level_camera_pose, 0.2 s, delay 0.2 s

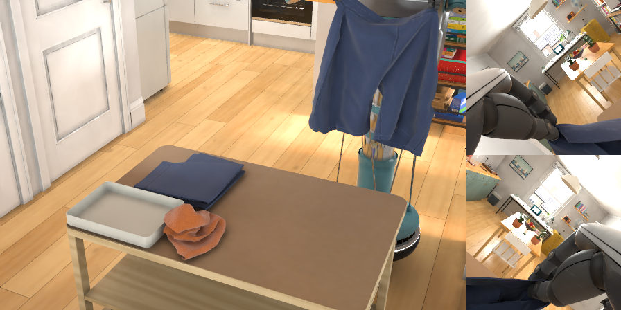R 332 445 1882, -17 91 -39, -38 -42 -82, 0, tips 14 40 125, 21 51 126, 4 51 125. L 594 442 1765, -18 90 -39, 37 43 82, 0, tips 15 -44 125, 22 -58 126, 4 -54 126. Base. Camera 1829, 0 47 88, 100 0 0
R583611720483591461462458418000t500500500i500500500m500500500 L648611691482590461537543582000t500500500i500500500m500500500 B500500500

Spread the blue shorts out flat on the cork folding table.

R583620720483591462462458418000t503516494i499489496m500495498 L648620691t501483494i499510496m501506497
